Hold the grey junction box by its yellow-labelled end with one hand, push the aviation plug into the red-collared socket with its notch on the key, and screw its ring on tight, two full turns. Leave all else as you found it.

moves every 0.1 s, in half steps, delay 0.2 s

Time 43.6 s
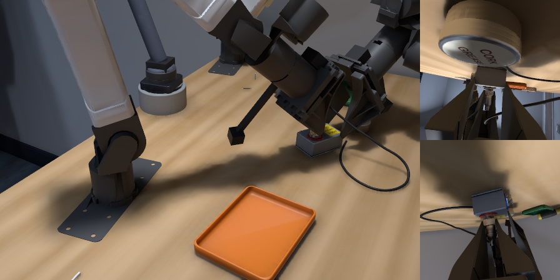C531 R546588410574563523474496596017 L554595415431562462549502413044

R494512501503606512500
R492512501501604510500
R492510501501600508500
R494508501502580504500
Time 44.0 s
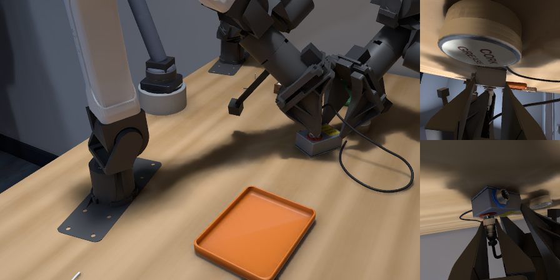C531 R546590408564569466550497587017 L554595415432562462549501413044

R496506502502558502500
R498504504502534500500
R500504504
hold
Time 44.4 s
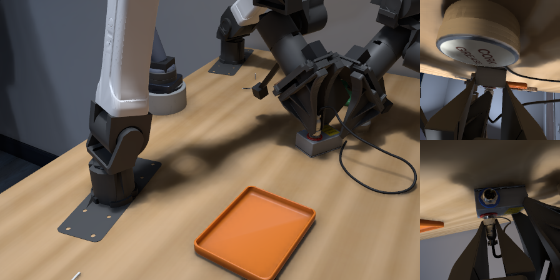C531 R544590408545570444579499562017 L554595415432562462549501413044

hold
R502504504502504498518 L505502494498498500520
hold
hold
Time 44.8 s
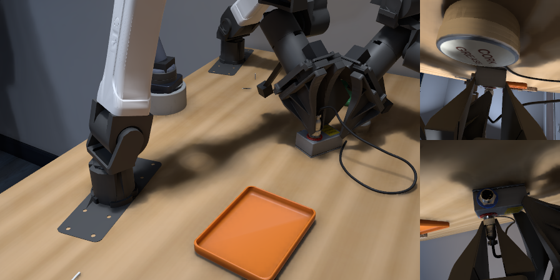C531 R544590408543570443580499560021 L554595415432562462549501413053

hold
R499496508
R492478519502500498500
R485462533
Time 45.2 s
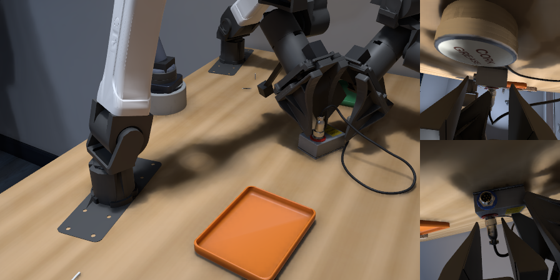C531 R544590408543570443581498559035 L554595415432562462549501413064

R473456543502498502500
R467450547502500504500 L504496496
R467446545 L505476494496498500500
R472450537 L505456492494498497500
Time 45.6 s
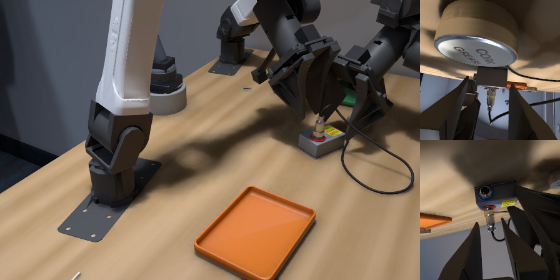C531 R540582415543571444580499560035 L554595415432562462549501413064

R479462526 L505440494
R484478516500502504500 L506426499
R491490509 L504418498
L504428498
